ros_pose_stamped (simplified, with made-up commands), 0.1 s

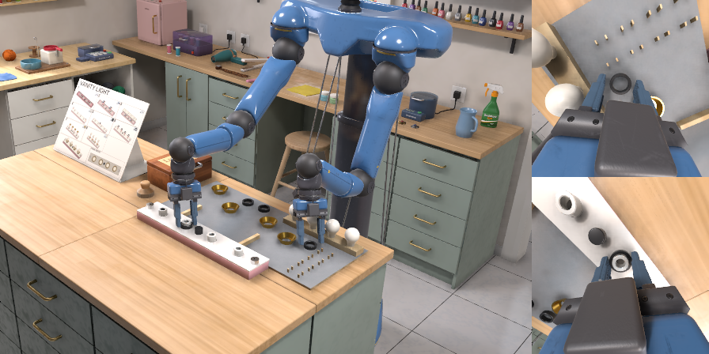R 726 -60 48, 12 21 -97, 86 -50 0, 39. L 516 261 32, 21 28 -94, 79 -61 -1, 52. Base. Camera 1858 1199 999, -69 -58 -43, -66 75 4
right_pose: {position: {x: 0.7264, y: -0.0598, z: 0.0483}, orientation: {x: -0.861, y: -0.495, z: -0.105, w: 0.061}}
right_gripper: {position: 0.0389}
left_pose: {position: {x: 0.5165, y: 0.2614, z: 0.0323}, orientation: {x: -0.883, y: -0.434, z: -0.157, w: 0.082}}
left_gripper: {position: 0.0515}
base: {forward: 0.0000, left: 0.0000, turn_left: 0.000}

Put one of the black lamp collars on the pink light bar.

right_pose: {position: {x: 0.7263, y: -0.0601, z: 0.0462}, orientation: {x: -0.861, y: -0.494, z: -0.105, w: 0.060}}
right_gripper: {position: 0.0310}
left_pose: {position: {x: 0.5176, y: 0.2618, z: 0.0268}, orientation: {x: -0.884, y: -0.434, z: -0.156, w: 0.081}}
base: {forward: 0.0000, left: 0.0001, turn_left: 0.000}
